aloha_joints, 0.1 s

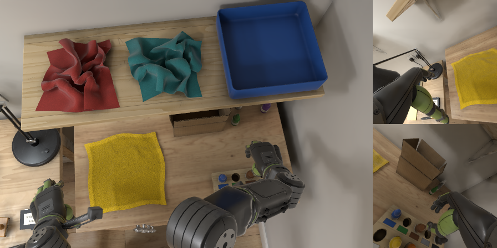R joints 133 19 116 108 -79 -49 -113, 334 -584 119, 0 -1 -100, 92 -39 1, 30, tips 15 24 125, 24 70 125, 7 69 125, -10 40 66, -22 39 59. L joints 99 3 -88 92 -118 91 -92, 478 -89 181, 0 0 -100, -100 0 0, 96, tips 15 12 123, 21 -106 124, 4 -106 125, -13 -107 122, -28 -104 102. Torso joints 402. Base. Camera 267 -309 1044, 27 -17 -95, -50 -86 1
[1.732, 0.047, -1.542, 1.598, -2.054, 1.588, -1.601, 1.00, 0.015, 0.012, 0.123, 0.021, -0.106, 0.124, 0.004, -0.106, 0.125, -0.013, -0.107, 0.122, -0.028, -0.104, 0.102, 2.328, 0.338, 2.027, 1.880, -1.375, -0.859, -1.973, 0.32, 0.015, 0.024, 0.125, 0.024, 0.070, 0.125, 0.007, 0.069, 0.125, -0.010, 0.040, 0.066, -0.022, 0.039, 0.059, 0.402, 0.000, 0.000, 0.000]

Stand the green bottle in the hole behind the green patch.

[1.732, 0.048, -1.542, 1.600, -2.054, 1.589, -1.600, 1.00, 0.015, 0.012, 0.123, 0.021, -0.106, 0.124, 0.004, -0.106, 0.125, -0.013, -0.107, 0.122, -0.028, -0.104, 0.102, 2.329, 0.337, 2.026, 1.882, -1.375, -0.859, -1.974, 0.32, 0.015, 0.024, 0.125, 0.024, 0.070, 0.125, 0.007, 0.069, 0.125, -0.010, 0.040, 0.066, -0.021, 0.039, 0.059, 0.402, 0.026, -0.025, 0.000]
